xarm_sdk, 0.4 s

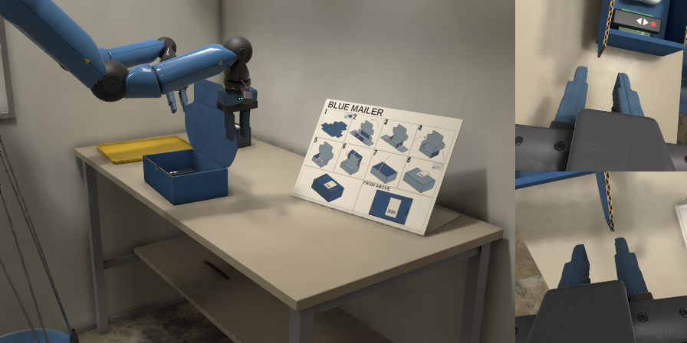R 646 -233 204, 5 16 -99, 100 5 6, 30. L 638 205 198, 0 -58 -82, -100 -4 3, 30. Base. Camera 15 -1647 574, 42 86 -29, 90 -44 0
right.set_servo_cartesian([646.1, -233.4, 204.0, 176.4, -8.8, 93.3])
right.set_gripper_position(273)
left.set_servo_cartesian([637.6, 204.7, 198.5, 177.6, -35.0, -86.0])
left.set_gripper_position(270)
base.move(0.0, 0.0, 0.0)

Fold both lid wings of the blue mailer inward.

right.set_servo_cartesian([657.8, -230.8, 201.6, 181.6, -9.9, 92.4])
left.set_servo_cartesian([636.9, 204.9, 199.0, 177.6, -35.1, -86.1])
base.move(-0.2, -0.1, 0.0)
